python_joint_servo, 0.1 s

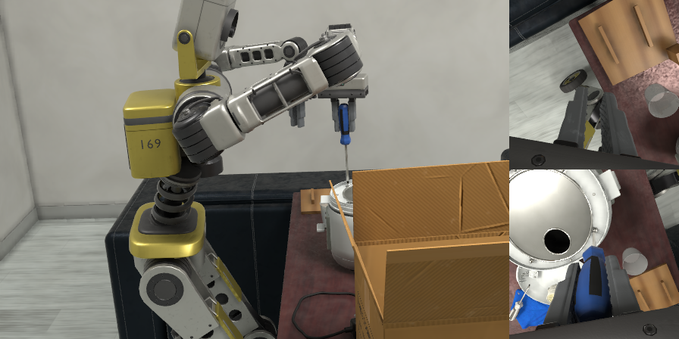R joints 116 7 -96 92 -65 88 14, 374 44 324, 2 -1 -100, -93 36 -2, 24. L joints 96 96 -87 127 96 -98 74, 290 390 243, -1 0 -100, 69 -73 0, 15. Torso joints 395. Base. Camera 128 -1618 817, 1 94 -33, 100 -4 -7
right.servo_j([2.026, 0.118, -1.668, 1.606, -1.142, 1.529, 0.252])
right.gripper.move(0.024)
left.servo_j([1.682, 1.679, -1.512, 2.213, 1.668, -1.719, 1.300])
left.gripper.move(0.015)
torso.move(0.395)
base.move(0.000, 0.000, 0.000)

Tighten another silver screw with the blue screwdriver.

right.servo_j([2.062, 0.100, -1.727, 1.597, -1.099, 1.486, 0.712])
right.gripper.move(0.000)
left.servo_j([1.682, 1.677, -1.512, 2.210, 1.668, -1.720, 1.299])
